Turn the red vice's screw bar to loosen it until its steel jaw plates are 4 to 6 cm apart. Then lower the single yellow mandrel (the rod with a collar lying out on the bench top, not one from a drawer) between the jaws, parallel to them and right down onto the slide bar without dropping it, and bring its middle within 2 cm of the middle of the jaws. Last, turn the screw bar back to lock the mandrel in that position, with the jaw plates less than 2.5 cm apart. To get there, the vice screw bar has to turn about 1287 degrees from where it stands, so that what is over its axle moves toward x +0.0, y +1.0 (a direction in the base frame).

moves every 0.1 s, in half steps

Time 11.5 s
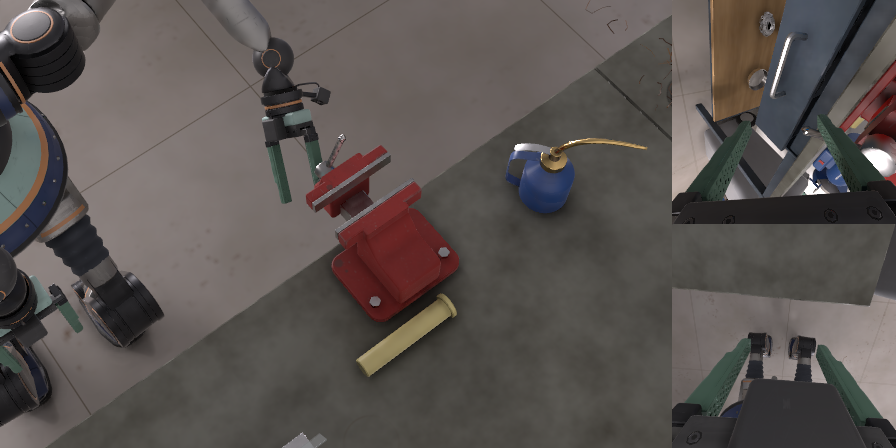C564 R393812361499600500420499440080e326761340 L471868443519559421571437469080e414799533

L445430465
L467424479
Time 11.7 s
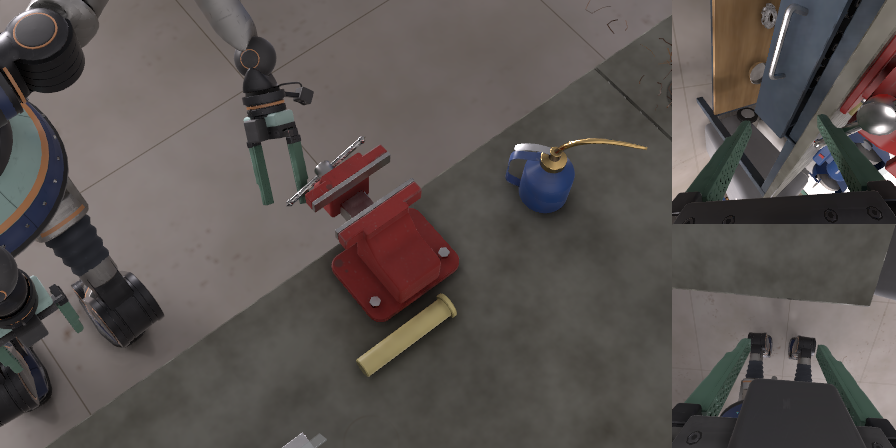C564 R393812361499600500420499440080e326761340 L466864441518560422572438468080e413792534

L491434493
L502450498
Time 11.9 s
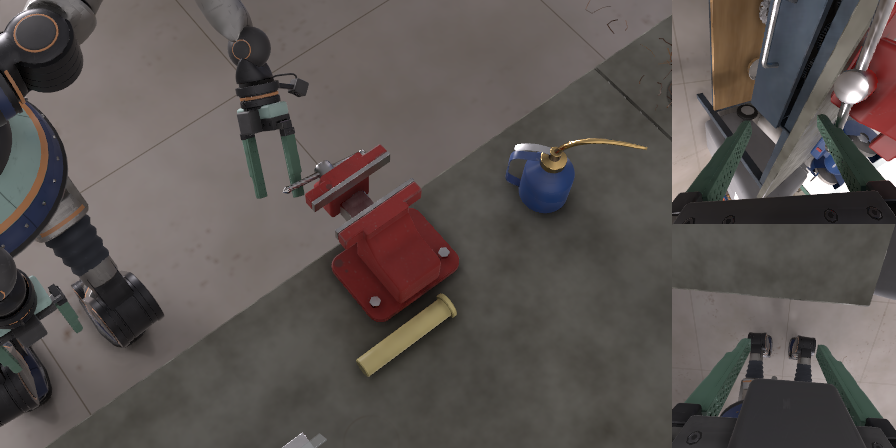C564 R393811361499600500420499440080e326761340 L464855440517561422572438467079e411789535

L504470499e498488500
hold
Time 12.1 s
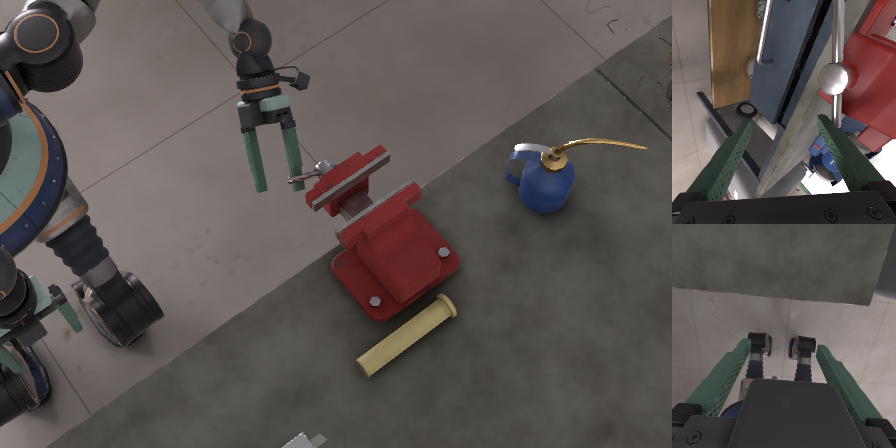C564 R393811361499600500420499440080e326761340 L465851440516561422571438467079e410787535

hold
hold
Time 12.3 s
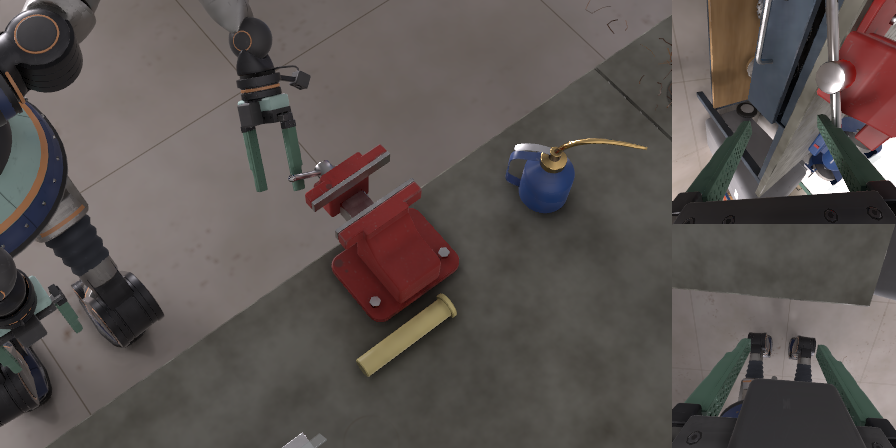C564 R393811361499600500420499440080e326761340 L465851440516560422571438467080e410787535

L496484514500502498470
L494466527
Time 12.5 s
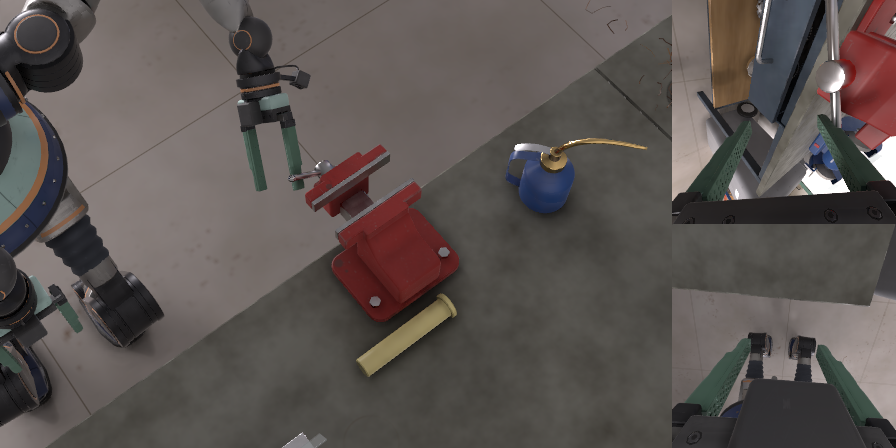C564 R393812361499600500420499440080e326761340 L464850441516561422571438466080e409787536

L498438526506502499500
L502418512512502500500
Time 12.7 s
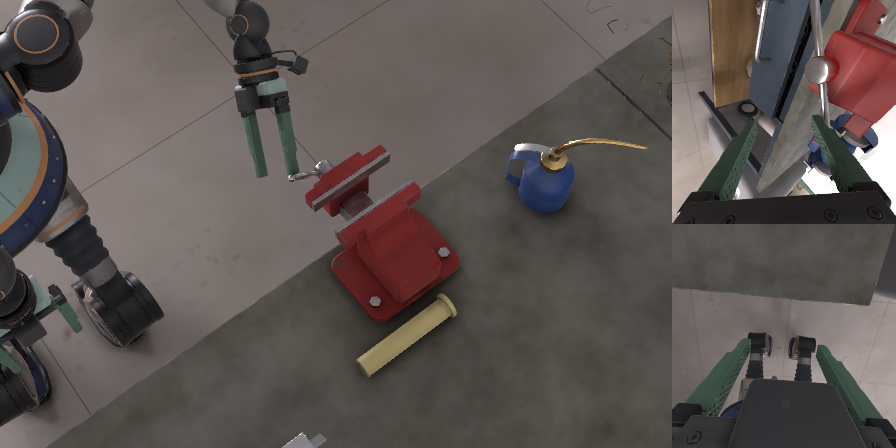C564 R393811361499600500420499440080e326761339 L464844444516562423570438465062e405785537

L508410489518504501500
L515412466520506499500
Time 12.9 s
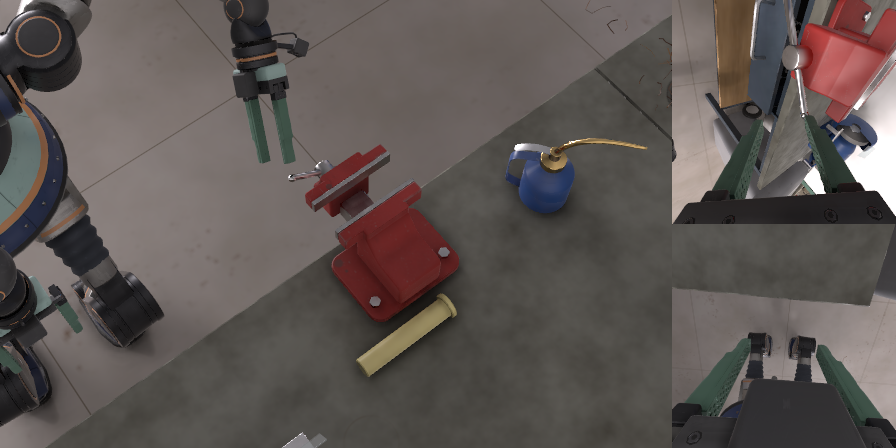C564 R393811361499600500420499440080e326761340 L465834443515567427570441460050e406779536

L520416448520506499500
L523422441520504499500
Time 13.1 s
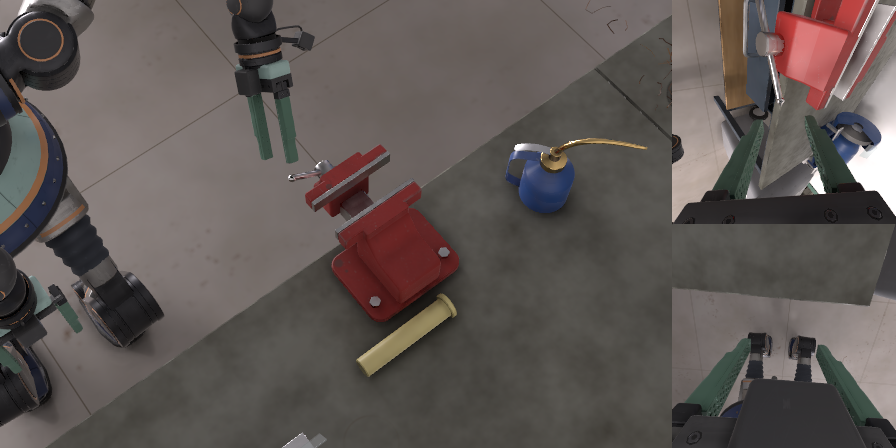C564 R393812361499600500420499440080e326761340 L467825438513573432569444454050e412774532

L527434429522506499500e592480443
L530452422523506497500e605506431
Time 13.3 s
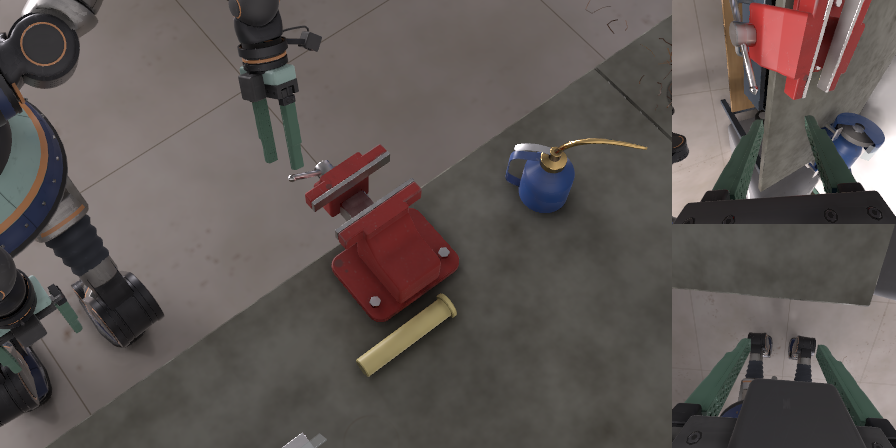C564 R393811361499600500420499440080e326761340 L469819433513577437568447449050e422772526

L527472431516504498500e593530435
L522486447510502498500
